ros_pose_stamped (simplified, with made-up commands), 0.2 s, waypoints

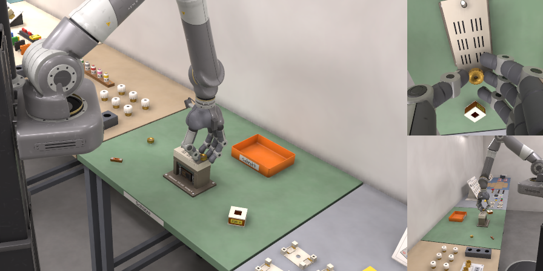R 486 165 130, 0 0 -100, 96 28 0, 20, tips 0 -21 175, 30 15 176, 0 22 179, -30 16 177. Base. Camera 62 -1297 1123, 24 82 -52, 97 -25 4
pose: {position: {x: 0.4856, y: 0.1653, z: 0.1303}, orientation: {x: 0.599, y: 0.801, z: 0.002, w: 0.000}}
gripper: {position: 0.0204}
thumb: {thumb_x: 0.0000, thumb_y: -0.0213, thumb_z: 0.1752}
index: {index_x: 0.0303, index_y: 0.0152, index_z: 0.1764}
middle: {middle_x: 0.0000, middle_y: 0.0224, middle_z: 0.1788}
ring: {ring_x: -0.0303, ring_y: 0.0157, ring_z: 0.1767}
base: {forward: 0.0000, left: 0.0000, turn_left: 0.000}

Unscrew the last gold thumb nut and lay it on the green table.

pose: {position: {x: 0.4873, y: 0.1644, z: 0.1302}, orientation: {x: 0.167, y: 0.986, z: 0.002, w: 0.000}}
gripper: {position: 0.0060}
thumb: {thumb_x: 0.0000, thumb_y: -0.0135, thumb_z: 0.1725}
index: {index_x: 0.0303, index_y: 0.0156, index_z: 0.1761}
middle: {middle_x: 0.0000, middle_y: 0.0140, middle_z: 0.1765}
ring: {ring_x: -0.0303, ring_y: 0.0161, ring_z: 0.1767}
base: {forward: 0.0001, left: 0.0000, turn_left: 0.000}
